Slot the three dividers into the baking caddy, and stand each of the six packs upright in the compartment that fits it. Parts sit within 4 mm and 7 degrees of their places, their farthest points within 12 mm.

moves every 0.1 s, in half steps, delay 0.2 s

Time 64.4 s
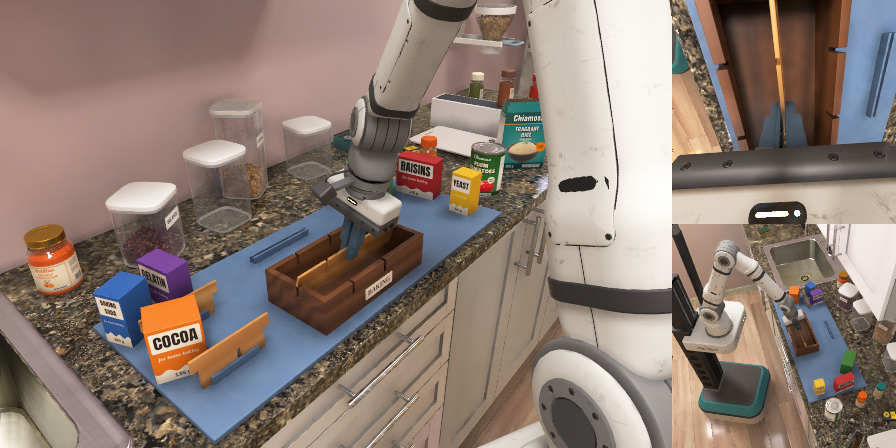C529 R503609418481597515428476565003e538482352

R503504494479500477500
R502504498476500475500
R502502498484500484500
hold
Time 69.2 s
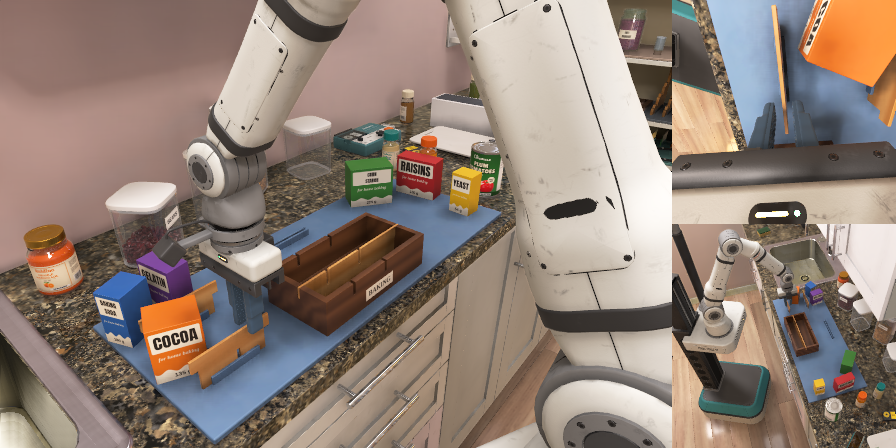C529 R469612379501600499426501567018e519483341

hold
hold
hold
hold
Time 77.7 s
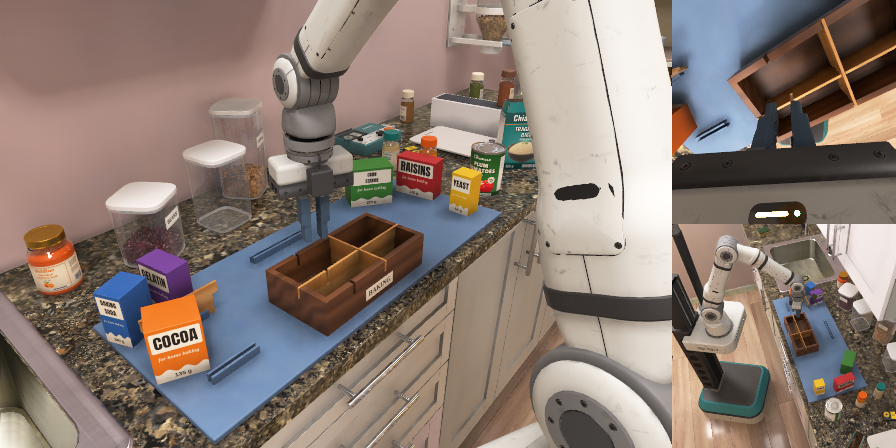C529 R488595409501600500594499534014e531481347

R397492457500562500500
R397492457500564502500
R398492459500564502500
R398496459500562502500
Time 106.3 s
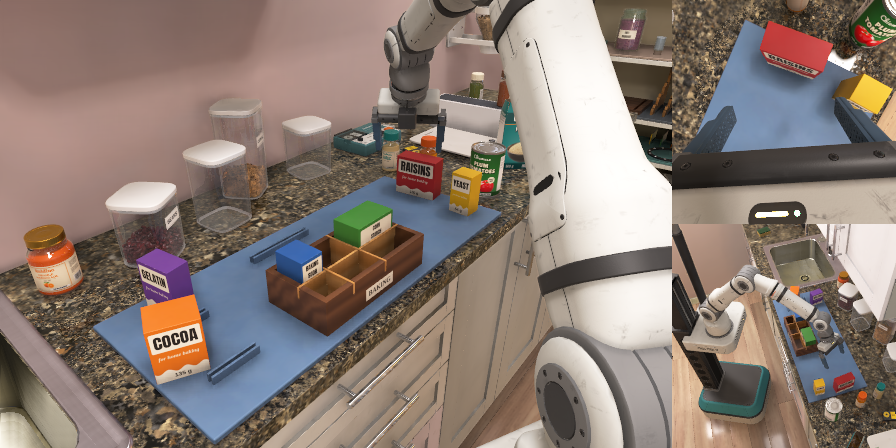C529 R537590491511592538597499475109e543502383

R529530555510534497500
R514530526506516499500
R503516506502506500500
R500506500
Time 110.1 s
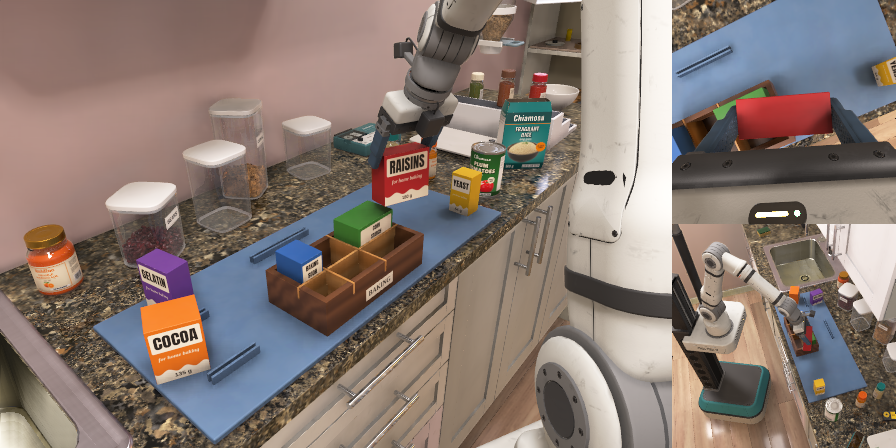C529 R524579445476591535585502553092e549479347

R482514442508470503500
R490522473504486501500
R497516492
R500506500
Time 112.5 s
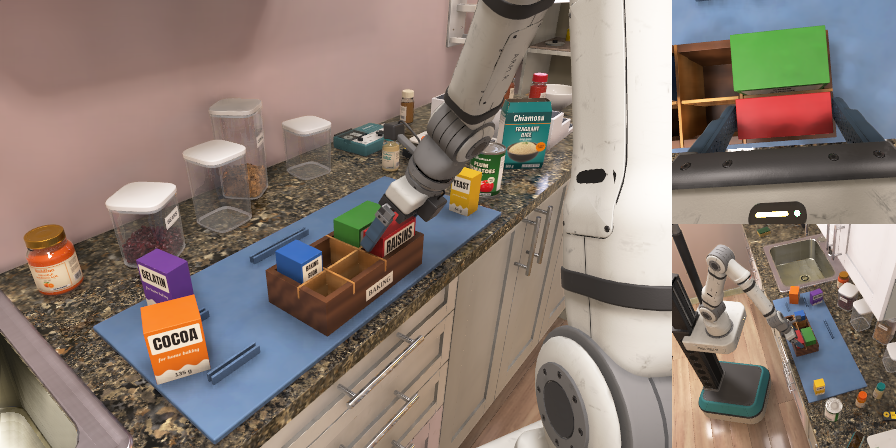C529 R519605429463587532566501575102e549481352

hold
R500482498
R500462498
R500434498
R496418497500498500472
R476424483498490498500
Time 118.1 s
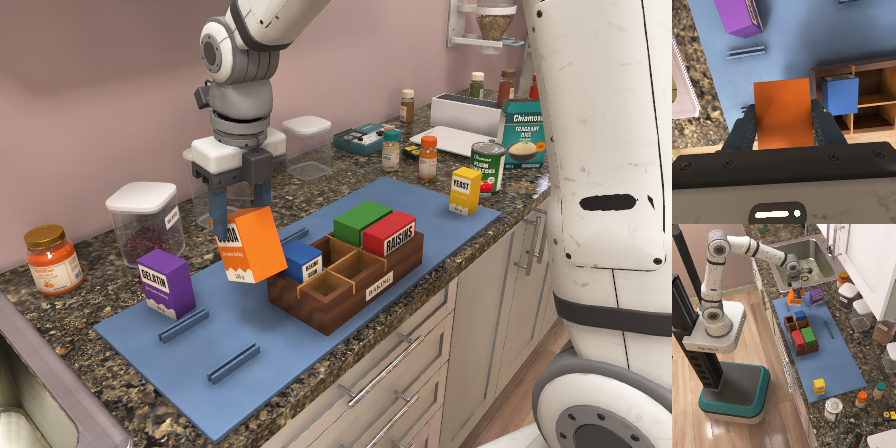C529 R468582397490599507575503566055e532478336

R543474539513566488500
R543474539515564492500
R543474539519564493500
R543474539521564493500
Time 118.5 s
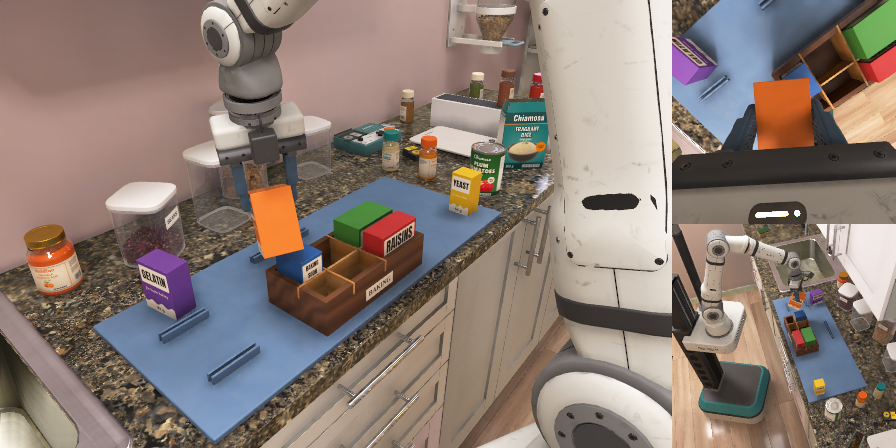C529 R477577405505599517597491524055e533477335

R543478537524564497500
R543482539524562499500
R545490538526562499500
R541502537528560500500
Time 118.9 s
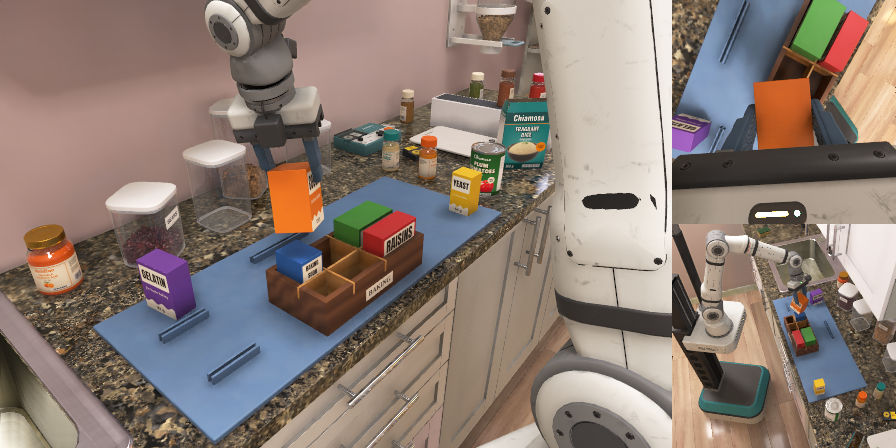C529 R486572413518595527597488477055e534477335

R534524532528552500500
R530540526522540501500
R518548516514524502500
R507540507506510501500
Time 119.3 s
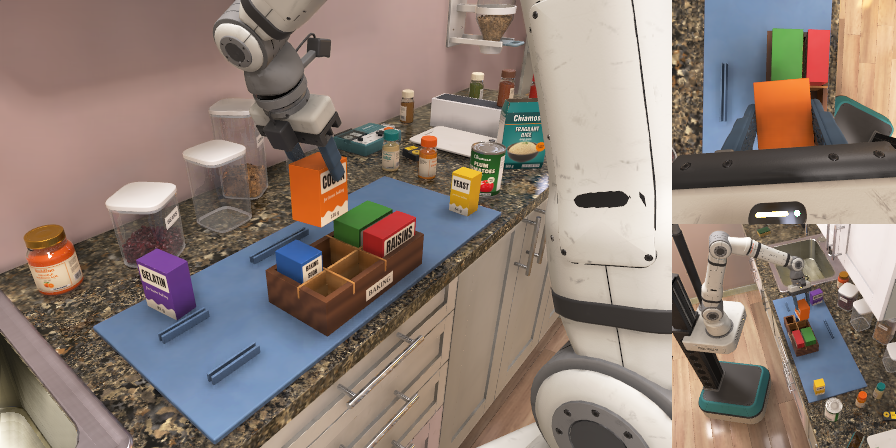C529 R495574420531588535579496439055e532478338

R502522500502502500500
R500506498
hold
hold
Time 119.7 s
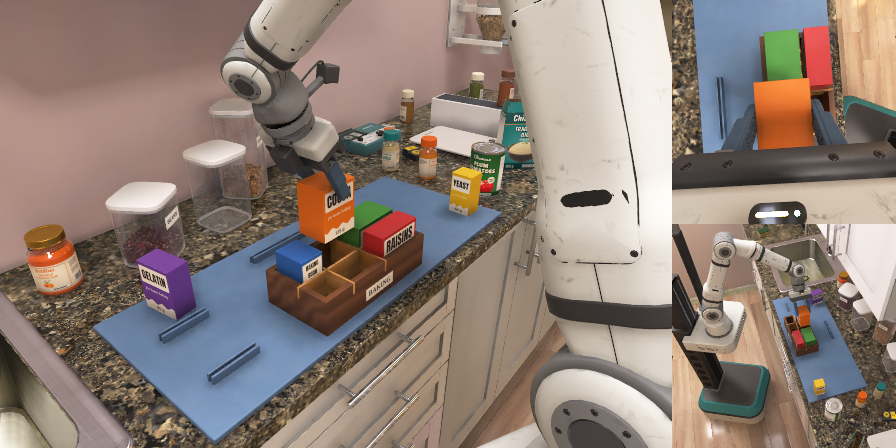C529 R496581422533587537575499433055e529480342

R500510500
R502524500
R502538498
R500546498
R500540500
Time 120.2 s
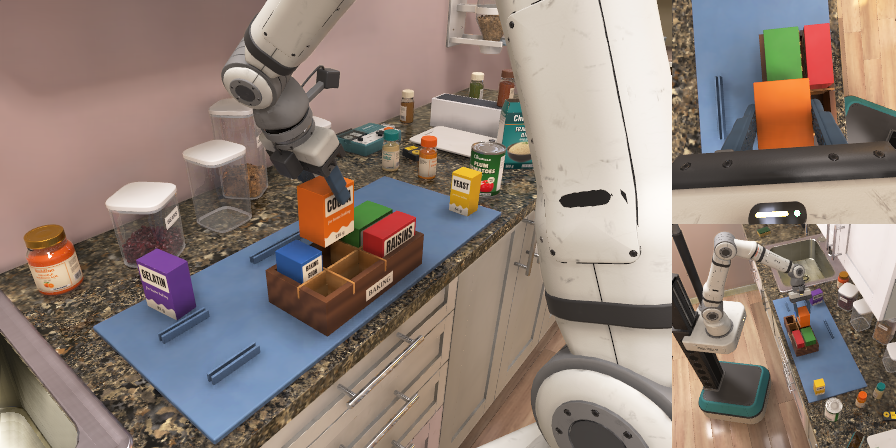C529 R496584422533587537575500434055e529480343

R500532500
R500534500
R496542501
R496548503
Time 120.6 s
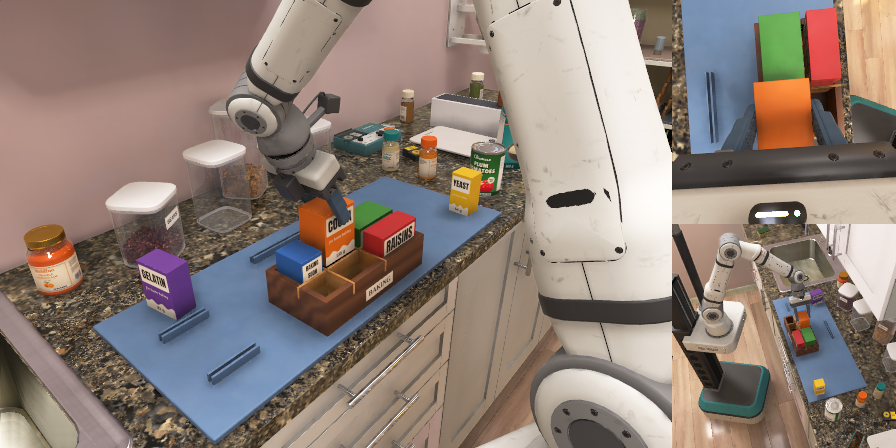C529 R497592422533587537575499434055e525483346

R498548500
R502538500
R500524498
hold
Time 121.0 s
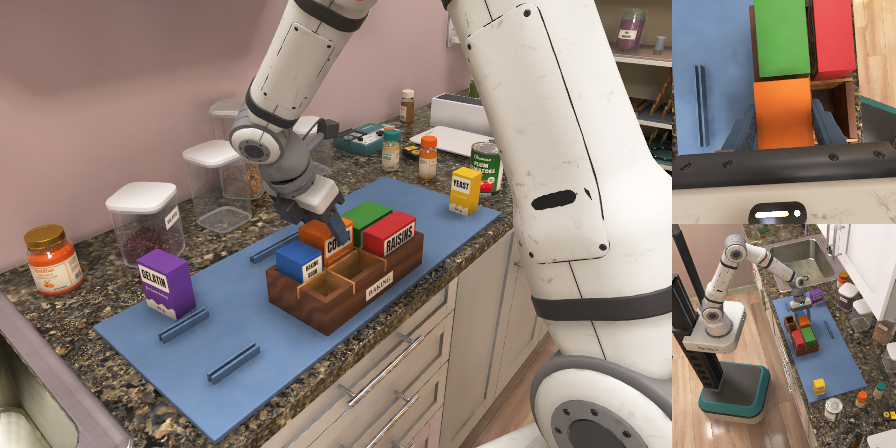C529 R496602422533587537575499434055e521486351

hold
R500504500
R500506502
hold
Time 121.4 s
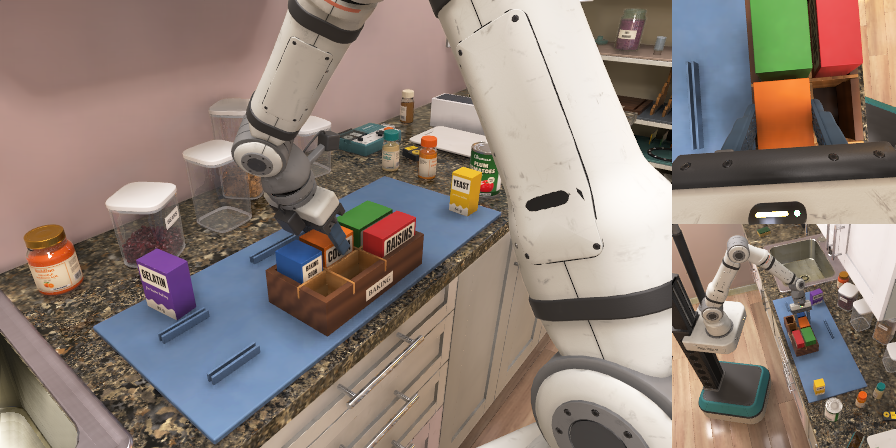C529 R496605422533587537575500434055e520487352

hold
R500508502500500500510
hold
hold
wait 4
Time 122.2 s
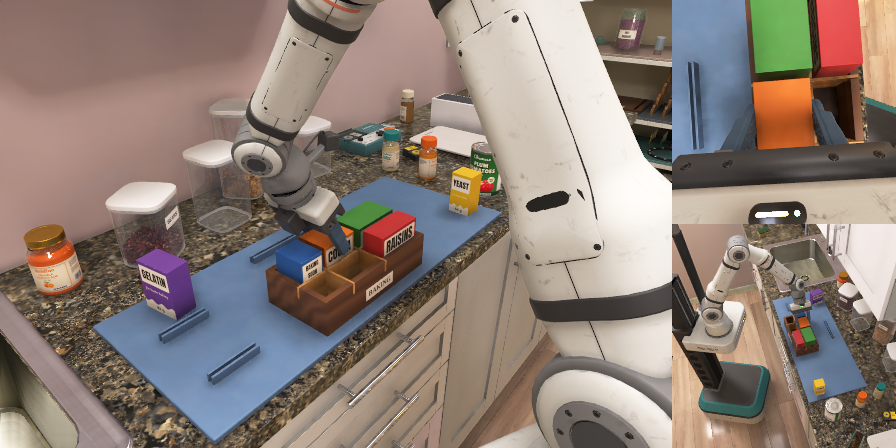C529 R496605422533587537575500434056e520487352

hold
hold
hold
R500484498
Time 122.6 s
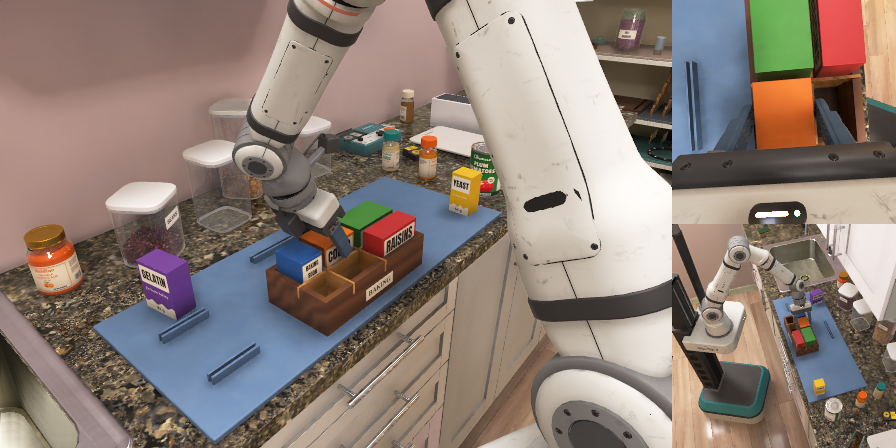C529 R496606422533587537575499434065e519487353

R502466500
R511450509
R527446523498502500500
R550456544498502502500
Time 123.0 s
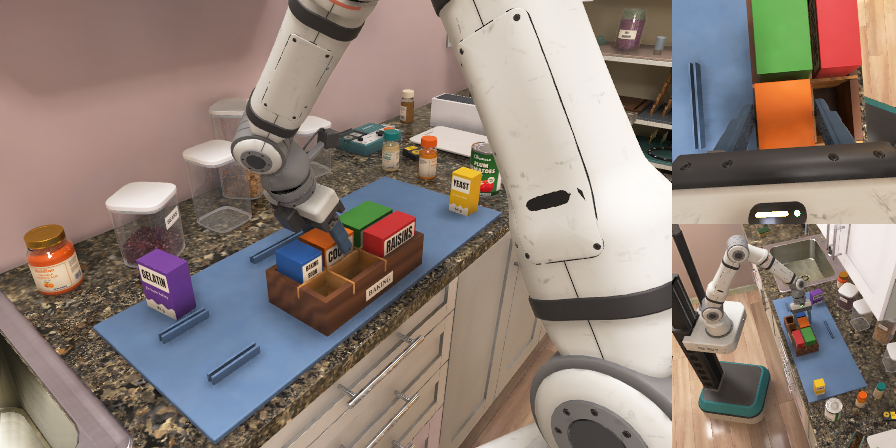C529 R496603422533587537575500434065e521486351

R569470561498502502500
R580482570498502502500
R580488572498502502500
R580494572498502502500
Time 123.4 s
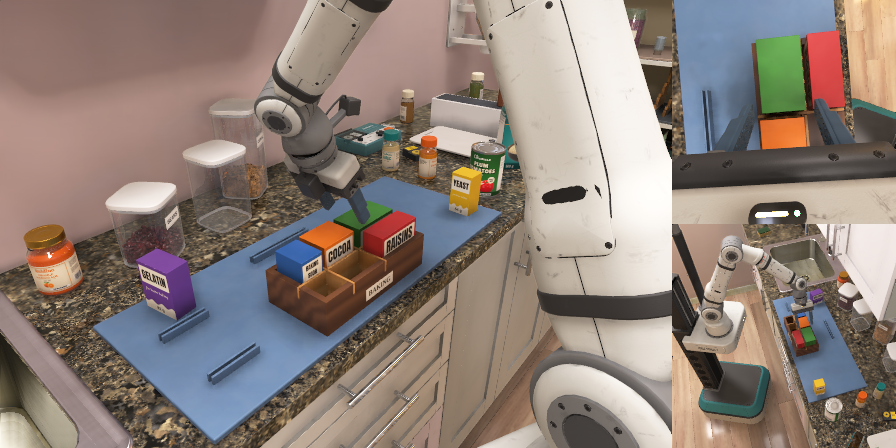C529 R505594431532588535574500433065e528483351

R580496572498502502500
R582496572498500502500
R582494572498500502500
R582494572498502502500
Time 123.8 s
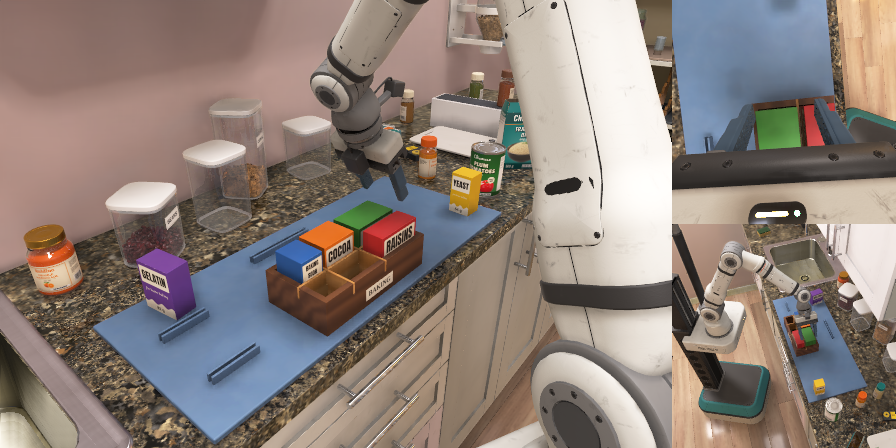C529 R522592446531589533573500432065e535485357

R580496572498502502500
R580496572498502500500
R580496572498502500500
R580496572498502502500
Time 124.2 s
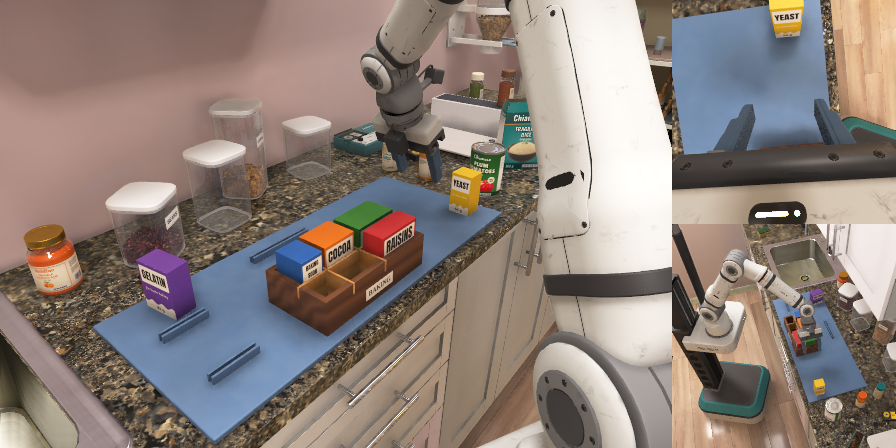C529 R539592461529591531573500431065e541489366

R580500570498502502500
R578510568498500502500
R569520561498500502500
R546526542
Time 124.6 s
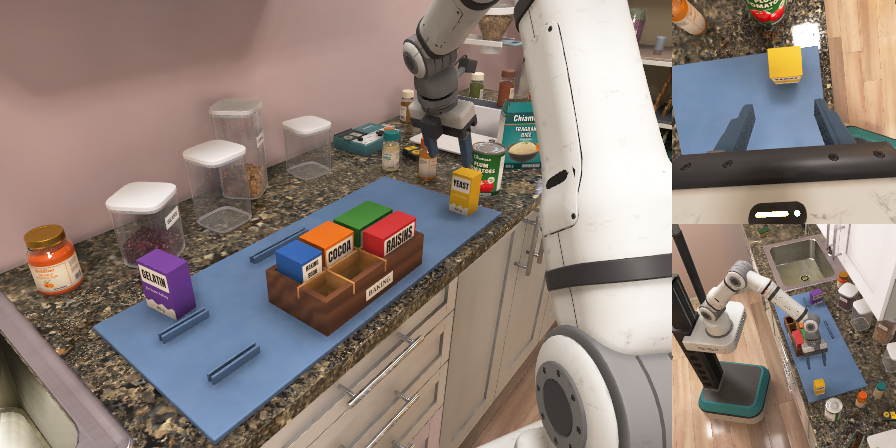C529 R556591476528592529571500430065e548495377

R523528519
R504518503
R500506500
hold
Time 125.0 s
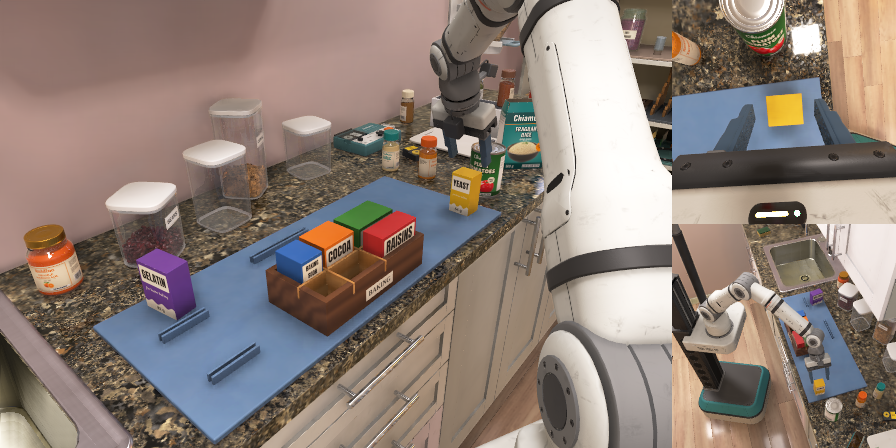C529 R566596486527592527571500430065e552502385

hold
R500508500
R500518500498502500500
R500534500
R500542500
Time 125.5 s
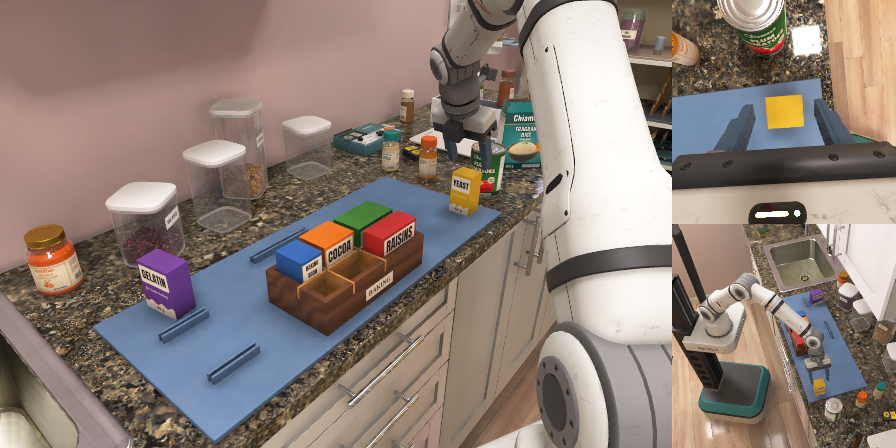C529 R566598486527592528572500430065e552503385

R500538500
R500526500500500500478
R500514500
R500506500
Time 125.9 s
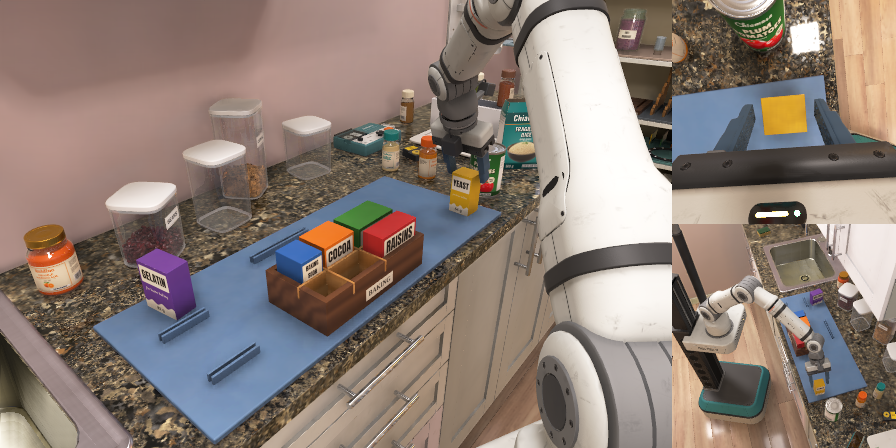C529 R566605486527592527571499429065e552506388

hold
hold
hold
hold
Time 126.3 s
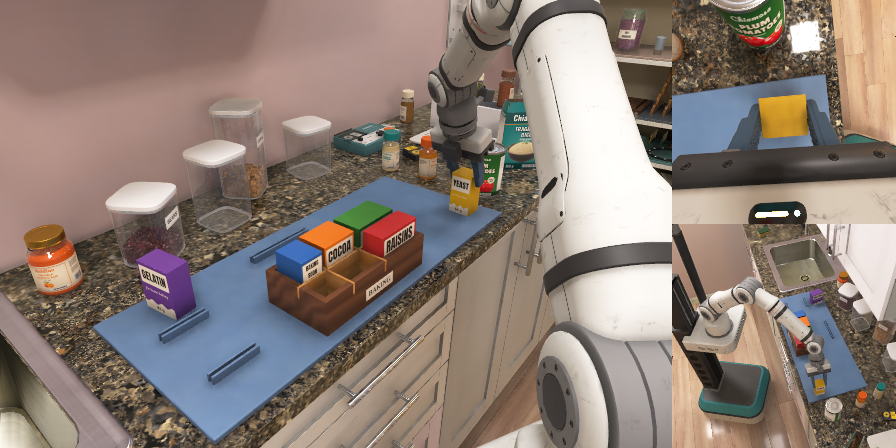C529 R566607486527592527571499429046e552507389

hold
R500482500
R497460496500498500500
R490430487500492500500
R478410473496486501500
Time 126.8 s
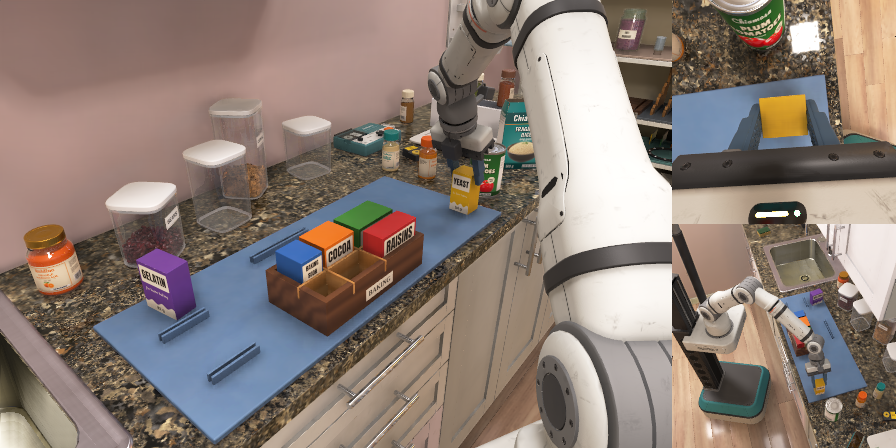C529 R566605486527592527571499429045e552506389

R459410453494476501500
R445428435492466501500
R435452420490458503500
R428468413488454504500
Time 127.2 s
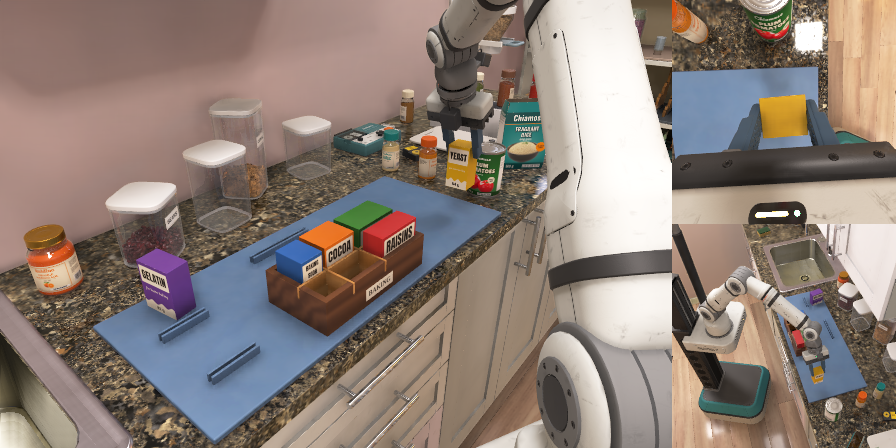C529 R560588479523593528580498440045e551497379

R423478409490452503500
R421482410493450505500
R423484409495450505500
R423486409495450505500
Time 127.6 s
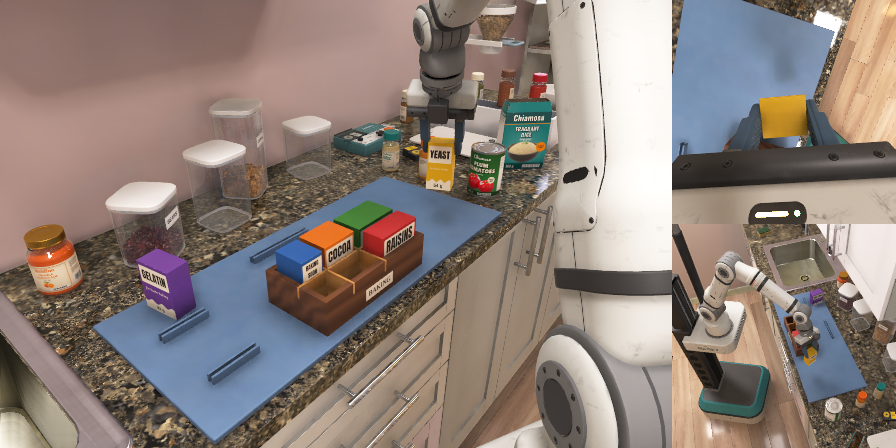C529 R545581461512595527595497469045e549486363

R421486408497450504500
R421484408499450504500
R423482407501450504500
R423482409501450504500
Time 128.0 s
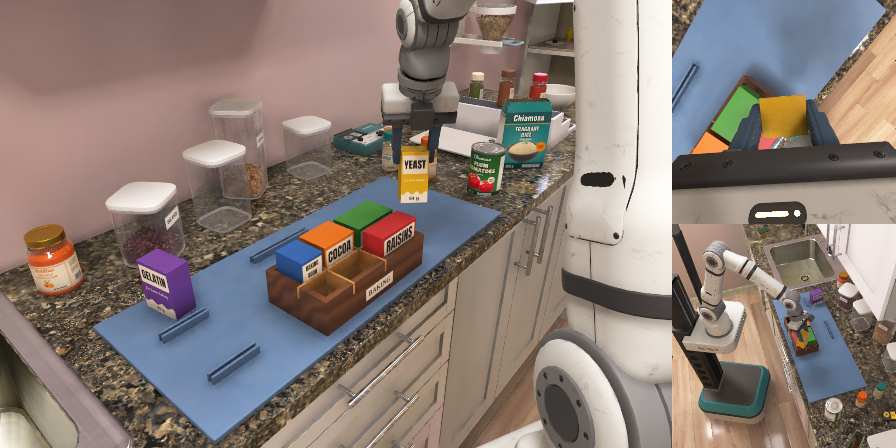C529 R529578442499596527600500505045e547479347

R421484410503450506500
R421484410505450505500
R421486408507450505500
R423492409509450505500
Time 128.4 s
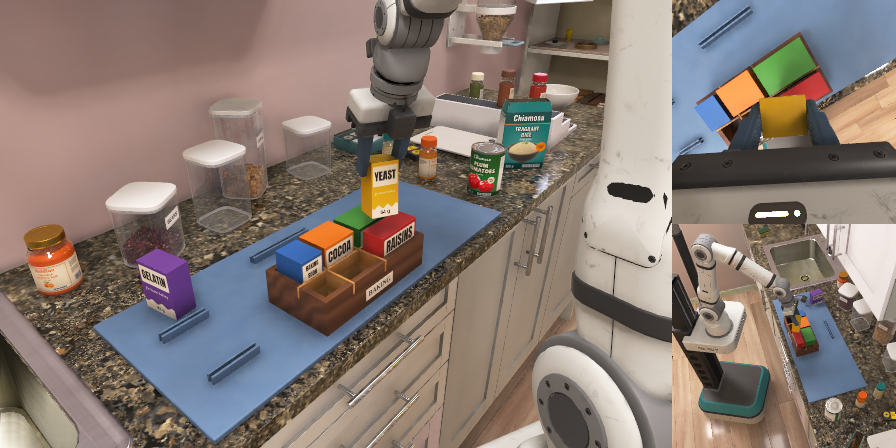C529 R513574422486595526592502540045e548475331

R428512415509454505500
R436530428509460505500
R457542453504474503500
R481540480
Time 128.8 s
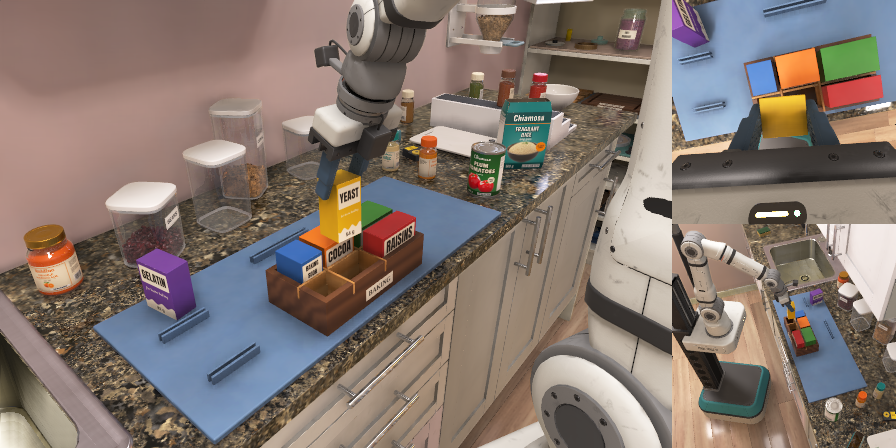C529 R498575404475593526573501569045e551473319

R495526495500498500500
hold
hold
hold
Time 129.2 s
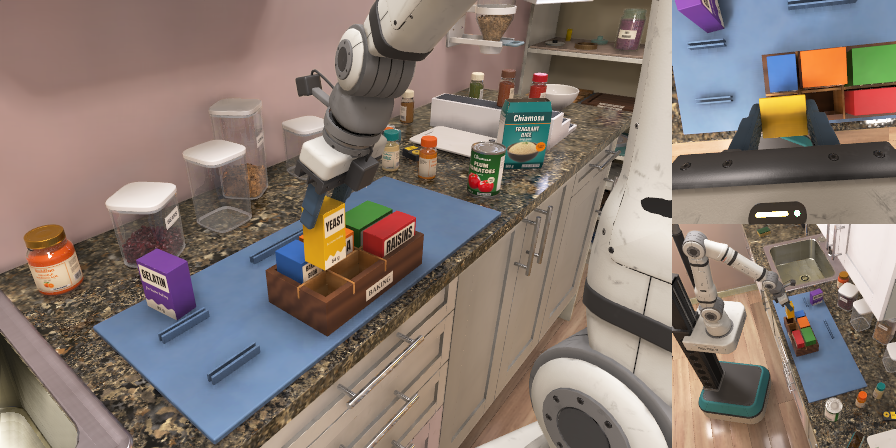C529 R494581400472593525567500574045e550473320

R500512502
R500524500500498502500
R500540500
R500546500500500500500
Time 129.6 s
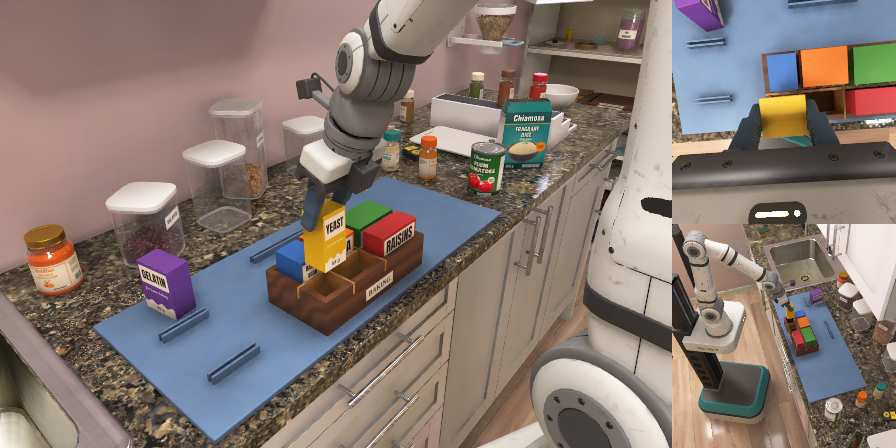C529 R494583400472592525567500574045e550473320

R500542500
R500532500
R502534500
R502544500
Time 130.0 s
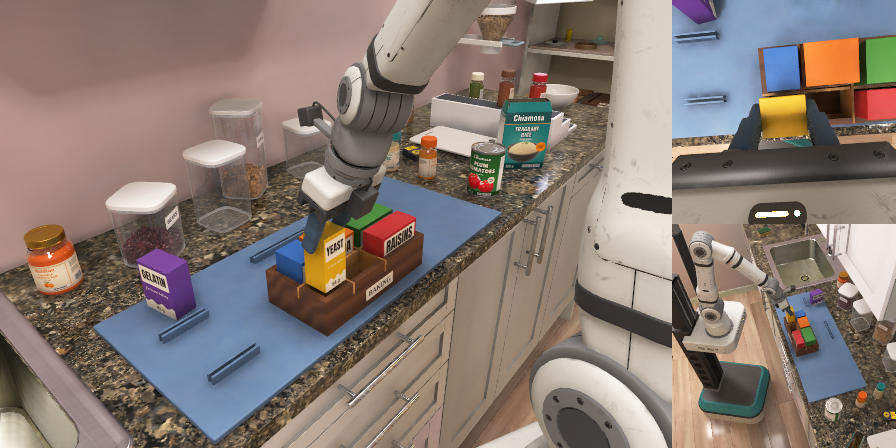C529 R494591400471592525567500575045e547474326

R500550500
R498548500
R500538498
R500524498
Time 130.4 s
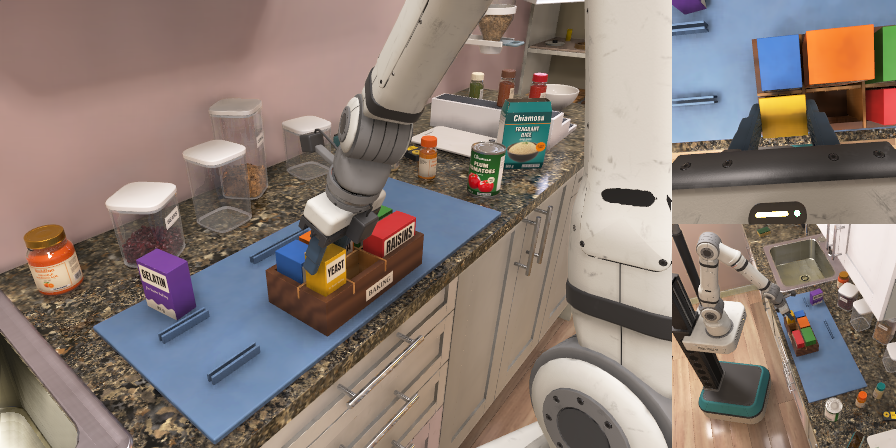C529 R494601400471592525567500575045e543475332

R500510500
hold
R502502500
hold
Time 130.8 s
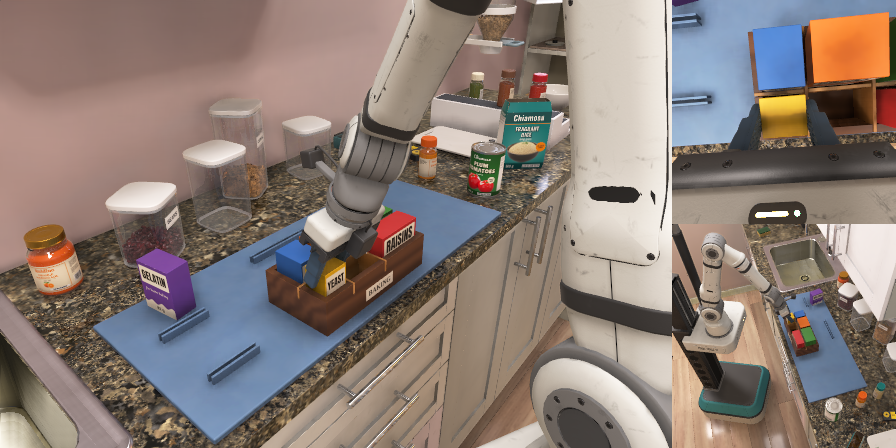C529 R494605400471592525567500575045e540476337

hold
R502502500500500500510
hold
hold
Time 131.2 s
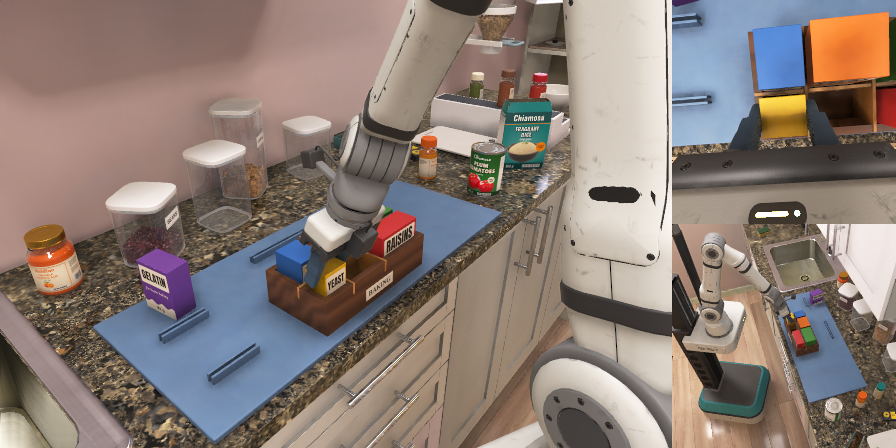C529 R494605400471592525567500575045e540476337

hold
hold
hold
R500482500
R498462500
